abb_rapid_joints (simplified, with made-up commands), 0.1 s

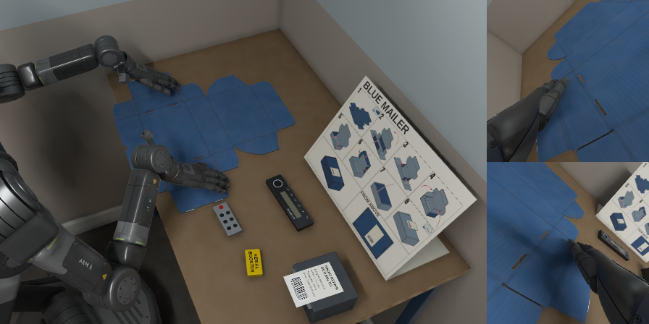R joints 13 17 -30 111 -2 -93 49, 421 -152 857, -9 3 -100, 95 -30 -10, 30, tips 56 104 74, 27 143 98, 4 154 100, -18 145 98, -40 123 85. L joints 33 30 -31 82 38 -67 5, 543 236 857, -10 3 -99, -95 30 10, 30, tips 56 -104 74, 27 -144 96, 5 -156 99, -18 -147 96, -39 -121 88. Torso joints 384. Base. Camera 30 -821 1941, 41 47 -78, 75 -66 0
T_ROB_R: MoveAbsJ [13.4,16.6,-30.4,111.0,-2.3,-92.7,49.0], v10, fine, tool0;
T_ROB_R: g_MoveTo 29.8;
T_ROB_R: Set_thumb [55.8,104.0,74.2];
T_ROB_R: Set_index [26.5,143.3,97.5];
T_ROB_R: Set_middle [3.8,154.2,100.2];
T_ROB_R: Set_ring [-17.6,144.7,97.8];
T_ROB_R: Set_little [-39.8,123.1,85.0];
T_ROB_L: MoveAbsJ [33.4,30.1,-31.5,81.9,37.8,-67.4,5.3], v10, fine, tool0;
T_ROB_L: g_MoveTo 30.5;
T_ROB_L: Set_thumb [55.8,-104.1,74.1];
T_ROB_L: Set_index [26.8,-143.6,96.3];
T_ROB_L: Set_middle [4.8,-155.5,98.8];
T_ROB_L: Set_ring [-17.7,-146.8,95.5];
T_ROB_L: Set_little [-39.4,-120.7,88.1];
Set_torso [384.0];
Set_base [0.0,0.0,0.0];

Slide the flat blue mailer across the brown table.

T_ROB_R: MoveAbsJ [9.4,16.4,-32.1,116.2,-4.6,-95.6,50.6], v300, fine, tool0;
T_ROB_R: g_MoveTo 27.2;
T_ROB_R: Set_thumb [55.6,104.4,74.2];
T_ROB_R: Set_index [27.1,143.8,94.2];
T_ROB_R: Set_middle [3.8,148.2,106.2];
T_ROB_R: Set_ring [-17.5,144.7,98.0];
T_ROB_R: Set_little [-40.0,123.3,84.7];
T_ROB_L: MoveAbsJ [28.1,34.3,-30.0,89.6,38.8,-69.1,7.3], v400, fine, tool0;
T_ROB_L: g_MoveTo 27.3;
T_ROB_L: Set_thumb [55.5,-103.8,74.1];
T_ROB_L: Set_index [27.1,-144.0,96.2];
T_ROB_L: Set_middle [7.0,-149.8,105.7];
T_ROB_L: Set_ring [-17.6,-146.7,95.9];
T_ROB_L: Set_little [-39.7,-121.8,86.5];
Set_base [-0.1,0.3,0.0];
